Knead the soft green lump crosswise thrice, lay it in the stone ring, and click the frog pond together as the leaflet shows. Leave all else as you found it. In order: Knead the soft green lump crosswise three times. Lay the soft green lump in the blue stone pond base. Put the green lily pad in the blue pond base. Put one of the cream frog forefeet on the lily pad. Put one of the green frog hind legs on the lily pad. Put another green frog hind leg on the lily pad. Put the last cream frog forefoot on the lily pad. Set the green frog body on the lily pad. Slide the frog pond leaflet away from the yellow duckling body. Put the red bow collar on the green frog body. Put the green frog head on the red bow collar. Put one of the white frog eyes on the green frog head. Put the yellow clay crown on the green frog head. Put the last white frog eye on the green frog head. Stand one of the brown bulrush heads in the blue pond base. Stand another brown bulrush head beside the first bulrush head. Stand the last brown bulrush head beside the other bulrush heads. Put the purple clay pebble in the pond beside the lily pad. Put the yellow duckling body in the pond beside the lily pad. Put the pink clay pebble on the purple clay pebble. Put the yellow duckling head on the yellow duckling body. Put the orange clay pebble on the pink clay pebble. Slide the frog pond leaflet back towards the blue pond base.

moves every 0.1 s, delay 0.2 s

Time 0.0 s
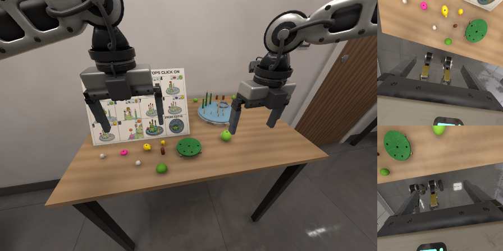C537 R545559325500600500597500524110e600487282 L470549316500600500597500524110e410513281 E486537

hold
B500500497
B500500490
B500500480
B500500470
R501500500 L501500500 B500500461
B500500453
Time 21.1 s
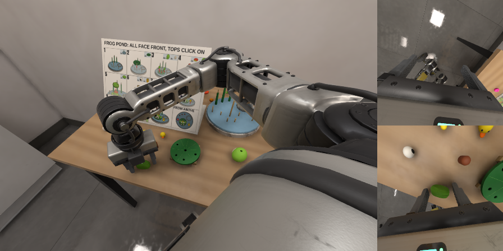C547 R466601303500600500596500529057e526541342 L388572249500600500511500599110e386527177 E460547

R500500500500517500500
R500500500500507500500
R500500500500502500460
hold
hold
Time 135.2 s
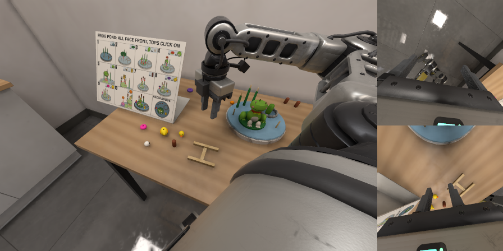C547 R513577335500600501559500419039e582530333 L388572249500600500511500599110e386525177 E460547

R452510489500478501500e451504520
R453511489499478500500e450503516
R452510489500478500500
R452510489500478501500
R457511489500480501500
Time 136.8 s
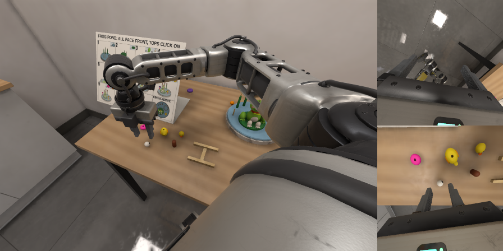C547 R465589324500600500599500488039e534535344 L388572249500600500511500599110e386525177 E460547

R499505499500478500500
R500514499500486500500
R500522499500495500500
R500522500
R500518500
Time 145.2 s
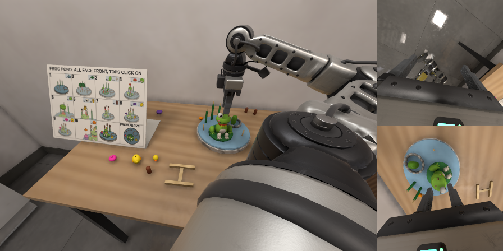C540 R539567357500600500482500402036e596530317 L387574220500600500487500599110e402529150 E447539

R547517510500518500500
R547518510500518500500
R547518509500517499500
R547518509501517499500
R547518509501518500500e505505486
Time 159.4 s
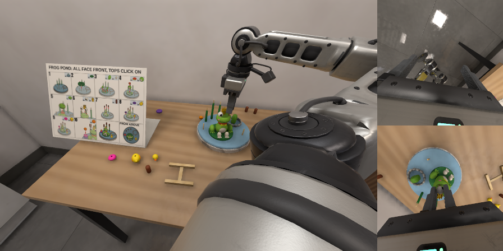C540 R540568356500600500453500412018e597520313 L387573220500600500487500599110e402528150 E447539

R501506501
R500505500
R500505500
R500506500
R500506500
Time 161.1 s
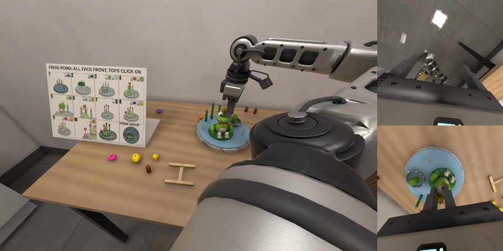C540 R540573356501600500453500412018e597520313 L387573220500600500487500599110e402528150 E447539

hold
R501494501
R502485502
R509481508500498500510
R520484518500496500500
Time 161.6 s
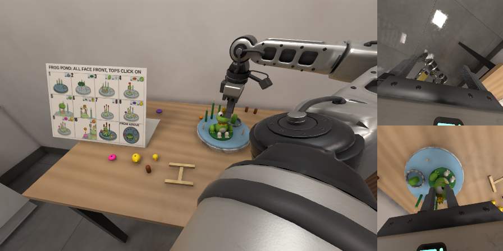C540 R540571357501600500453500412025e597519313 L387573220500600500487500599110e402528150 E447539

R531494528500495500500e502501497
R538507534500494500500e502504498
R540517536500493500500e499504503
R541521537500492500500e498504505
R541522537500492500500e495506511
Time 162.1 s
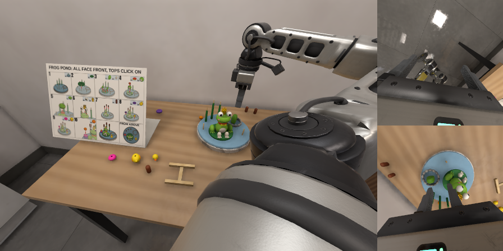C540 R555569370500600500461500408035e597520313 L387573220500600500487500599110e402528150 E447539

R541523537501493500500
R541523538501495499500
R541523538
R537522535
R532520529
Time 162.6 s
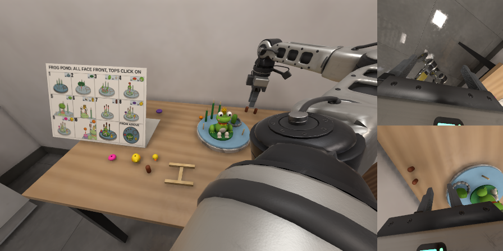C540 R577581390500600499472499404035e592524322 L387573220500600500487500599110e402528150 E447539

R524517522
R516513515
R509509509
hold
hold
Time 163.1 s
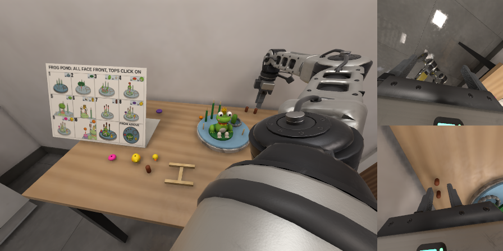C540 R591589402500600499472499404035e584529331 L387573220500600500487500599110e402528150 E447539

R500500500
hold
R500503501500500500494
R500507501
R500512501500499500500
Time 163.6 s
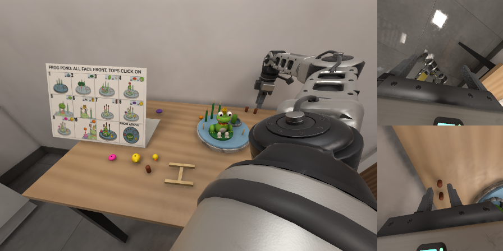C540 R591590403500600500472500404028e584529331 L387573220500600500487500599110e402528150 E447539

R500516501
R500517500
R500515500
R500512500
R500508500
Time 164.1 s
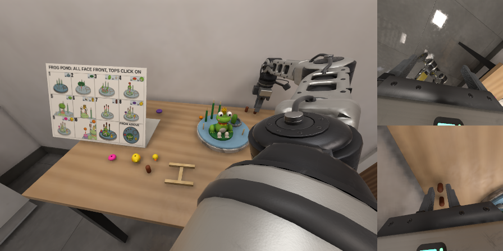C540 R591598403500600500473500404029e583530333 L387573220500600500487500599110e402528150 E447539

R500505500
hold
hold
R500499500500500500478
hold
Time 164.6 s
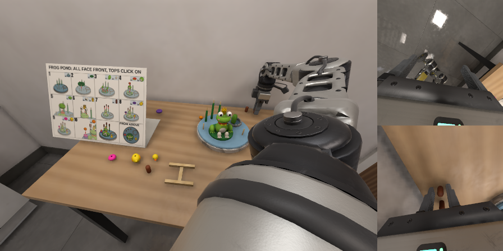C540 R591601403500600500473500404029e582531333 L387573220500600500487500599110e402528150 E447539

R500500500
hold
hold
hold
R500490500
R498478500
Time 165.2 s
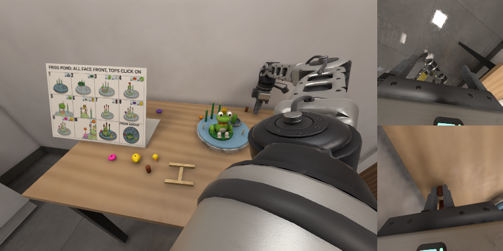C540 R591601403500600500473500404014e582531333 L387573220500600500487500599110e402528150 E447539

R493468497500497500500
R485464494500493500500e511495489
R472468490500488500500
R460475487500483501500
R455479485500481500500
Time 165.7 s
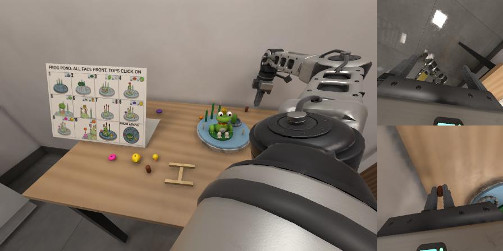C540 R584585400500600500483500401014e587528328 L387573220500600500487500599110e402528150 E447539

R454481484500481500500
R453482484499480501500
R453482484499480501500
R453482484499480500500
R454482485500481500500
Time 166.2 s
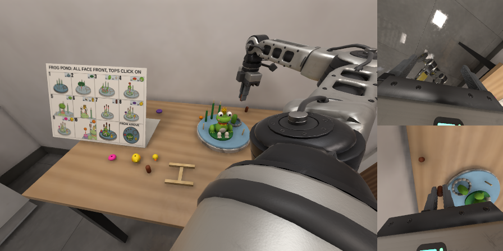C540 R559574392500600501520501402014e589526326 L387573220500600500487500599110e402528150 E447539

R459486487500483501500
R467492489499486501500
R477500492499490500500
R485505495500494500500
R492505498500497500500
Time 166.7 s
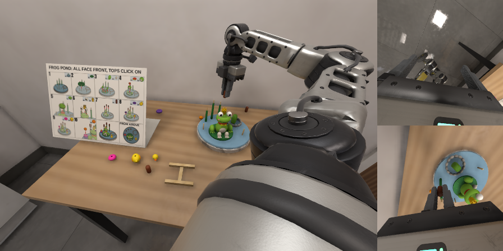C540 R540568385500600500547500412014e585527331 L387573220500600500487500599110e402528150 E447539

hold
hold
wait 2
R501502500
R501504500
R501505500
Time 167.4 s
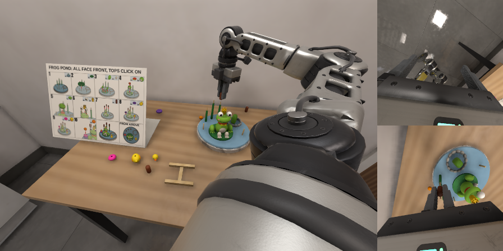C540 R538570385500600500550500413014e584527331 L387573220500600500487500599110e402528150 E447539

R500505500
R500505500
R500505500500501500500
R500505500
R500505500
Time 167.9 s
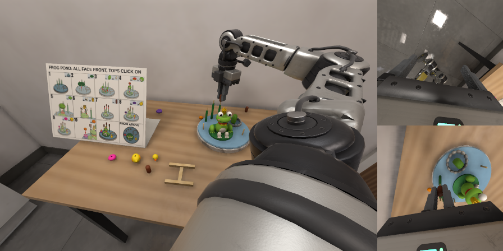C540 R538572385500600500550500413014e585527331 L387573220500600500487500599110e402528150 E447539

R500506500
R500506500
R500505500e501505500
R500505500e501503499
R500505500
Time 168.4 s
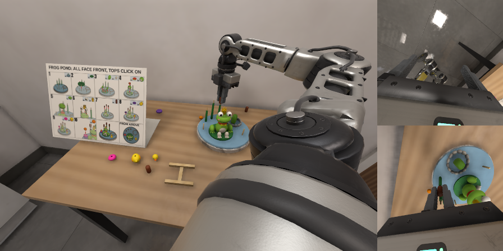C540 R538575385501600500549500413014e585528331 L387573220500600500487500599110e402528150 E447539

R500505499
hold
hold
R500502499
R500501499
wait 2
R500500499499500500515
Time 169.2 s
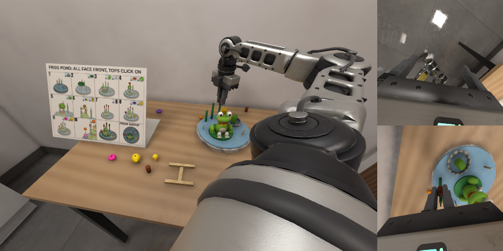C540 R538576385500600501549501413014e585528330 L387573220500600500487500599110e402528150 E447539

R500500499499500500507
hold
R500500500
R499495500500499500500
R499484499
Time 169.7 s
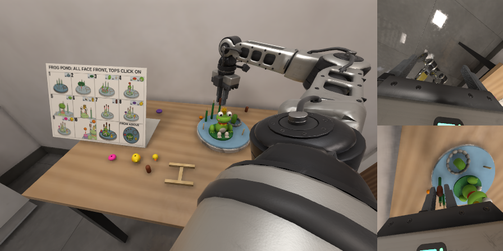C540 R538576385500600500549500413021e585528331 L387573220500600500487500599110e402528150 E447539

R494477494500497500500
R485476485500492500500
R475484475500487500514
R467497468500483500500
R463507464500480500500
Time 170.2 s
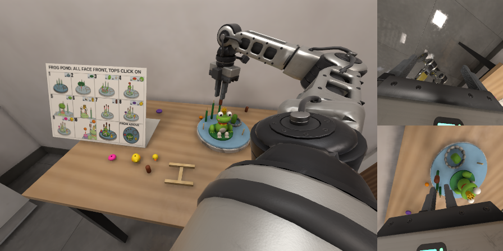C540 R532567378500600500559500419025e584528332 L387573220500600500487500599110e402528150 E447539

R463512463499480500500
R464513464499480500500
R463514464500480501500
R463514463500480501500
R463513463499481500500
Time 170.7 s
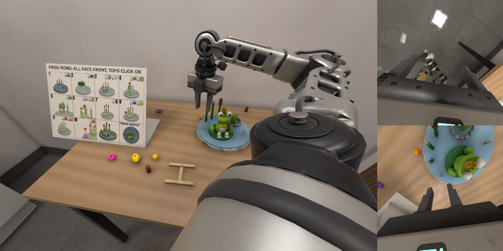C540 R511572359500600501585500447035e579530336 L387573220500600500487500599110e402528150 E447539

R463513464499481500500
R463514464500480500500
R463514464500480501500e462514517
R463513464499480501500e460511516
R464513463499480500500e455513514
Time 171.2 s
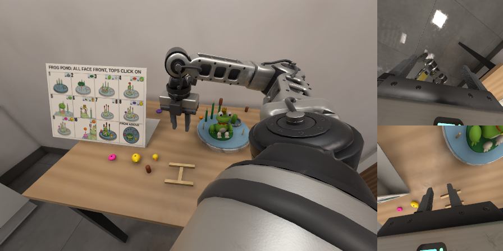C540 R491580338500600501598500482035e561538346 L387573220500600500487500599110e402528150 E447539

R464513463500481500500e449518510
R466513467500483500500e452516506
R472513472500485501500
R479512479500488501500
R485510485499492500500
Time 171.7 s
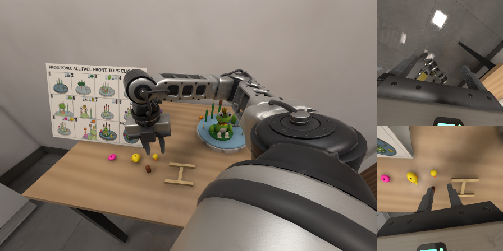C540 R473587320500600501599500516035e536546351 L387573220500600500487500599110e402528150 E447539

R491507492499495500500
R497503497
hold
R500500500
hold
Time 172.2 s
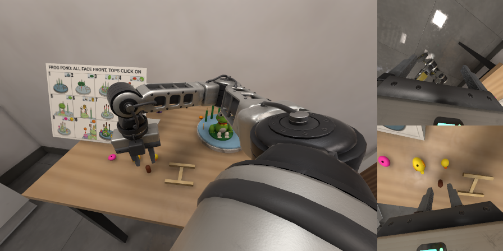C540 R468590316500600500597500525035e530548350 L387573220500600500487500599110e402528150 E447539

R500502500500500500494
R501507500
R501512501501501500500
R500516501
R500517500
R500515500
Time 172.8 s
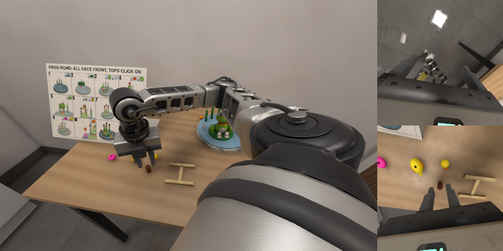C540 R468595316500600501597500524029e531550350 L387573220500600500487500599110e402528150 E447539

R500511500
R500508500
R500505500
hold
hold
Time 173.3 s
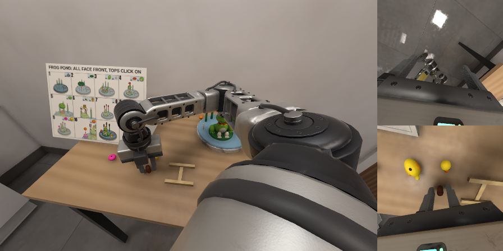C540 R468601316500600501597500524029e532552349 L387573220500600500487500599110e402528150 E447539

R500500500500500500478
hold
hold
hold
hold
